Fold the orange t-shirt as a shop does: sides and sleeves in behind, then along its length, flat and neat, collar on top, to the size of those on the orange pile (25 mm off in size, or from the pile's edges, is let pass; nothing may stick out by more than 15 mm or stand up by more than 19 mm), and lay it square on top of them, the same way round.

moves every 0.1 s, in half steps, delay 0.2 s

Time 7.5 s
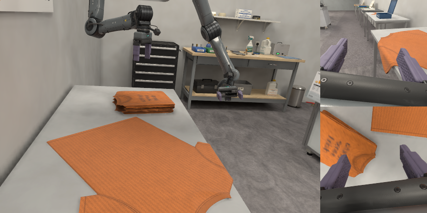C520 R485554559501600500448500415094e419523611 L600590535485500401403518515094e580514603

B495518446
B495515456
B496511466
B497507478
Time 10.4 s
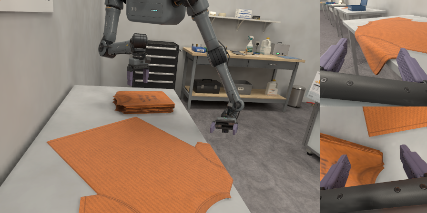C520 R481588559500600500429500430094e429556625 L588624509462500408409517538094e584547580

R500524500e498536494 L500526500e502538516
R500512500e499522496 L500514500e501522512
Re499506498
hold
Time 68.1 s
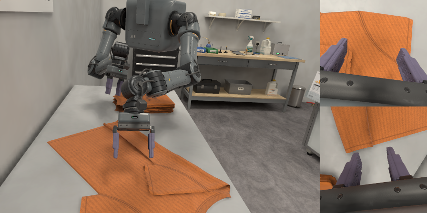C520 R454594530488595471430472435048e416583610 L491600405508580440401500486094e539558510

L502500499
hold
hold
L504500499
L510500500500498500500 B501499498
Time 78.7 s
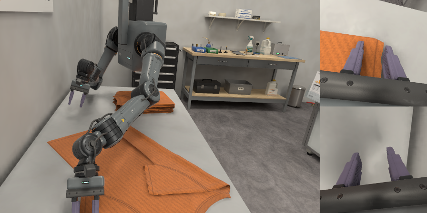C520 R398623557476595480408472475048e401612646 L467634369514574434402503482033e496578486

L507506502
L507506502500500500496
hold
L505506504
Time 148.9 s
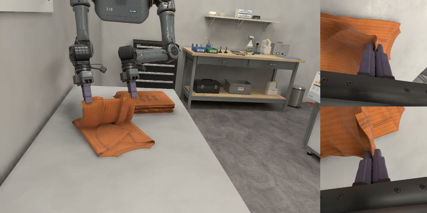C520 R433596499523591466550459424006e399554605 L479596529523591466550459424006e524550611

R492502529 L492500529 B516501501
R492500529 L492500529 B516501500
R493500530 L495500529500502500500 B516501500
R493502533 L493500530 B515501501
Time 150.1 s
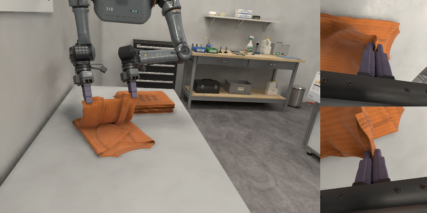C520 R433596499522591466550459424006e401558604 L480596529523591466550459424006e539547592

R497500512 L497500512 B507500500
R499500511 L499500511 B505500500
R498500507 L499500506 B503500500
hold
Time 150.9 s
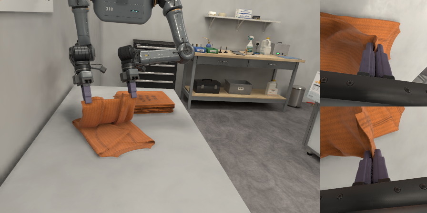C520 R433596499523591466550459424006e402559604 L479596529523591466550459424006e541546588

R505506494501500502500 L504506492501500502500
R511514484505500504500 L509514485505500504500
R514522476509500505500 L513522477509500505500
R519528473510500507500 L518528471510500507500
R522532470510500507500 L522532470510500507500
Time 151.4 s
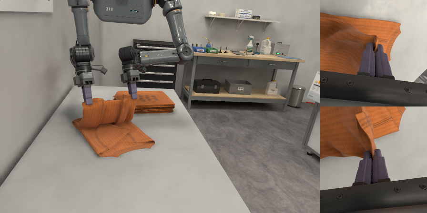C520 R435598497521593469551462423006e401558599 L481598527521593469551462423006e537550594

R521532469510500507500 L522532470510500507500
R520530470510500507500 L521532469510500507500
R520530470510500507500 L521532469510500507500
R520532470513500507500 L520532470510500507500
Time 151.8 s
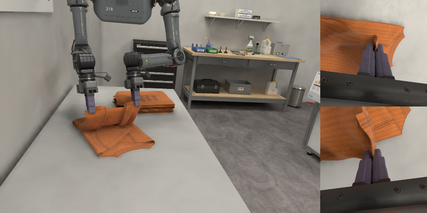C520 R440605490515596477553472420006e401556586 L485605520515596477553473420006e524556603

R520532470513500507500 L520532470510500507500
R520530470512500509500 L520532470510500507500
R519530473512500509500 L519530473512500509500
R516524478509500505500 L514524476509500508500
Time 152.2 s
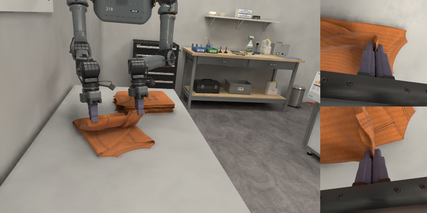C520 R444613483510599486554483418006e405551572 L490613514510599486554483418006e512557603

R511516484505500504500 L511516484505500504500
R505508494502500503500 L505510494503500500500
R502502499
hold
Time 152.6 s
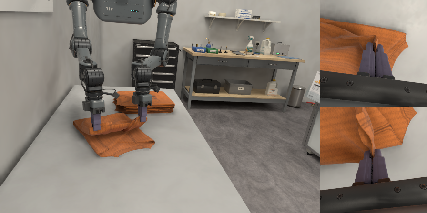C520 R447618479505600492555491417006e408546564 L493618509505600493555491417006e506555599

hold
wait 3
L500498500
Re499506498 Le500506497
R500498500e498516501 Le503514498
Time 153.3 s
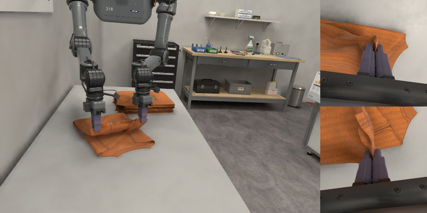C520 R447618479505600492555491417006e408546564 L493618509505600493555491417006e507555599

Re500524503 Le510522497
Re501528504 L500498500e515526496
Re502534503 Le518530497
Re502538503 Le519534495
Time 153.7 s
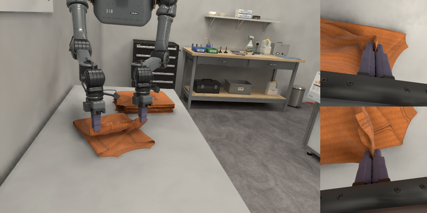C520 R447617479505600492555491417006e407550565 L493617509505600492555491417006e508560598

Re502540503 Le520536493
Re503540500 Le521536491
Re503538500 Le520536490
Re504538499 Le520534490
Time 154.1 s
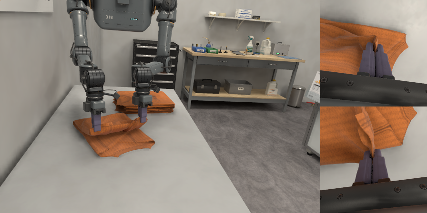C520 R447617479505600492555491417006e408559566 L493617509505600492555491417006e513567597

Re504538499 Le519534488
Re506534498 Le515532491
Re506528498 Le513526490
R499502498e504520499 L500502500e510520493
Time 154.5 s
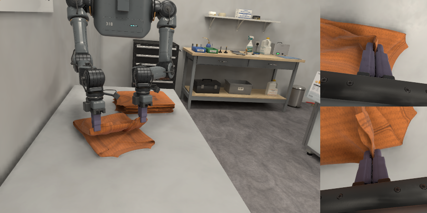C520 R447617479505600492555491417006e408568566 L493617509505600492555491417006e517575595

Re504514499 L500502500e505514494
Le502508496
hold
hold
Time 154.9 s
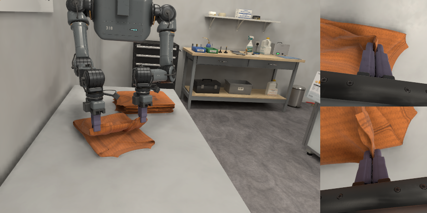C520 R447618479505600492555491417006e409571566 L493618509505600493555491417006e519578594

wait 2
R500500500
R498500504 L500500503 B501500500
R495500509 L495500506 B504501501
R490500513 L491500512 B507502503
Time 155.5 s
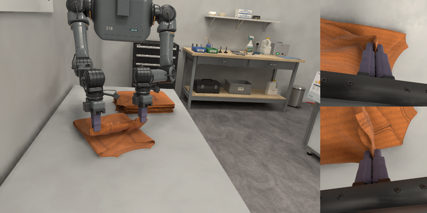C520 R447617479505600492555491417006e409571566 L493618509505600493555491417006e519578594

R488500517500502500500 L489500516500502500500 B510502504
R486500521 L487500520 B512502504
R483502523501502502500 L483500521501502502500 B513502504
R483500523 L485500519501502502500 B512502504
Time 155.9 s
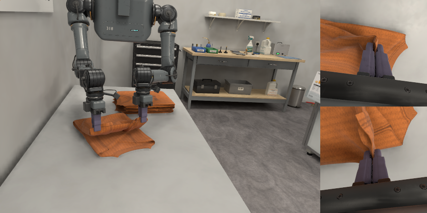C520 R447618479505600492555491417006e410574566 L493617509505600492555491417006e522579593

R484500522500502500500 L486500518500502500500 B511502504
R486500518 L489502519 B509502504
R490502513 L493502513 B507502503
hold
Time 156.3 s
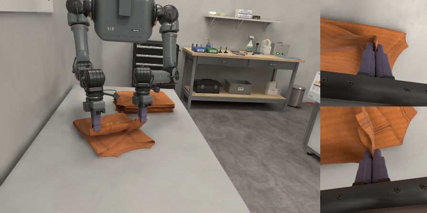C520 R447617479505600492555491417006e410577565 L493618509505600493555491417006e525580591

hold
R498500501
hold
hold
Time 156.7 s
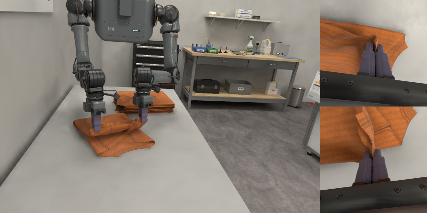C520 R447618479505600493555491417006e410577565 L493618509505600493555491417006e526580591

hold
hold
hold
R502504496504500502500 L502504496504500502500
R504510492506500505500 L505510491506500505500
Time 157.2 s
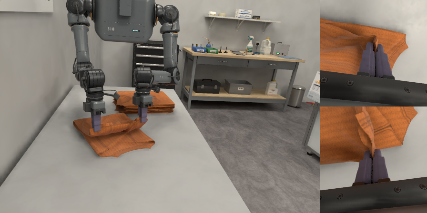C520 R447618479505600493555491417006e410577565 L493618509505600493555491417006e526580591

R509514485510500507500 L509514485510500507500
R511518484515500509500 L511520484515500509500
R512520483516500511500 L511520481516500511500
R511520481516500511500 L511520484516500511500
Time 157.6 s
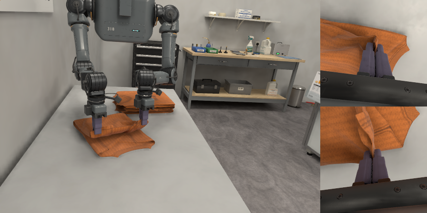C520 R449621476499600501556501417006e412573558 L495621507499600501555501417006e519580589

R511520481519502511500 L511520484516500511500
R512520483519502511500 L512520483517500509500
R512518483517500512500 L511518481519500511500
R511518484516500511500 L509518483517500512500
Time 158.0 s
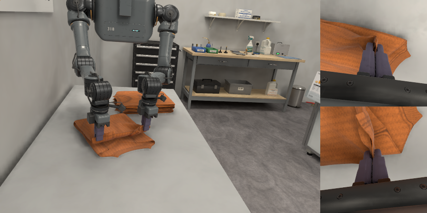C520 R451626472491599515554517418006e417564545 L497626503491599514554517418006e512577582

R509514485515500509500 L509514488513500510500
R505510491510500507500 L507510492510500507495
R503504498505500504500
R500502503
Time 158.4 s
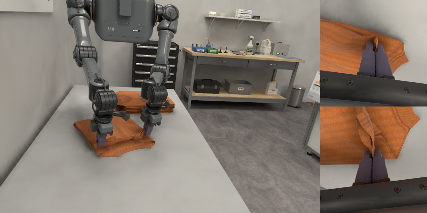C520 R453629469484595525552530420006e424547532 L499629500483595525553530420006e509573574

L500502503500500500500
hold
hold
hold
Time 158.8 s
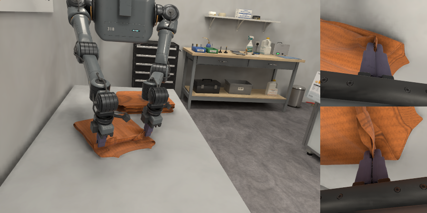C520 R453629470483595526552531420006e424547532 L499629500483595526552531421004e509573574

hold
R500500500
hold
R502498499500500500504 L502498499500500500510
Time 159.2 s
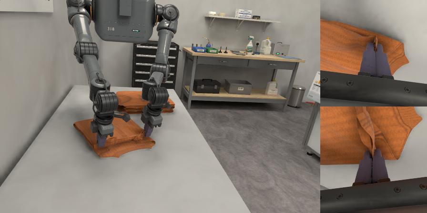C520 R453629470483595526552531420006e424546532 L499629500483595525552531421004e509573574

R500500497497500500500 L503498498499500498506
R502500496496500498514 L502498496498500497516
R502498496 L502500496496500498500
R502498496498500497514 L502500496496500498526
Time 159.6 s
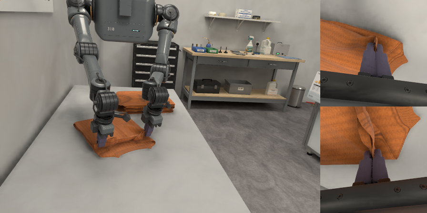C520 R453629469484596524553529420016e424548533 L499629499484596524553529420004e509573574

R505498496495498496500 L505498496496500498500
hold
L500500500499500498500
R500500497
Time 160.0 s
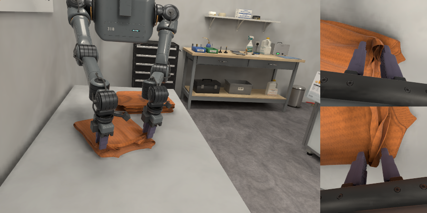C520 R454629468485597522554526420030e423550534 L500629499485596522553526419030e509573575

hold
hold
hold
hold
hold
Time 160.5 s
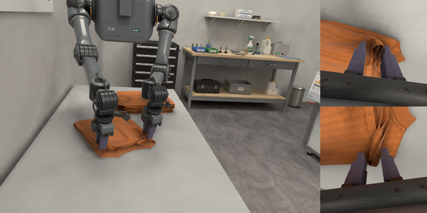C520 R454629468485597522554526420030e423550534 L500629499486597522553526419030e510573575

R505502494494500495500 L504502492495500496500
R511502484488500491500 L511502484487500493500
R513504477483502488500 L516504478481500489500
R520504470476502486500 L520504470479500486500
R521504469477500487500 L521504469479500486500
